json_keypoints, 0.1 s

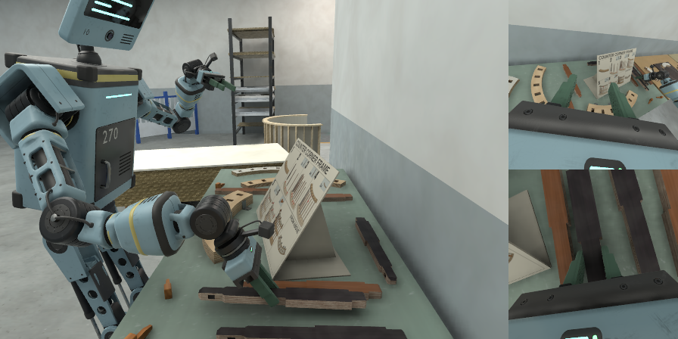R 618 -456 37, 57 0 -82, 0 -100 0, 29. L 418 291 430, 78 -51 -38, -51 -85 9, 56. Base. Camera 643 -1041 471, -9 96 -27, 100 9 -2
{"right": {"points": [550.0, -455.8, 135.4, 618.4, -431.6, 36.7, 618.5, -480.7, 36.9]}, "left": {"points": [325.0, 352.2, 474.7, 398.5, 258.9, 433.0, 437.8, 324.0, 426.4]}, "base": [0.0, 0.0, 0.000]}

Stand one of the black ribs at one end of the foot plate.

{"right": {"points": [540.7, -464.9, 171.2, 608.7, -453.6, 72.4, 610.3, -474.4, 73.3]}, "left": {"points": [330.9, 310.7, 475.6, 392.5, 215.4, 421.4, 435.1, 276.9, 413.9]}, "base": [-0.1, 0.2, 0.000]}
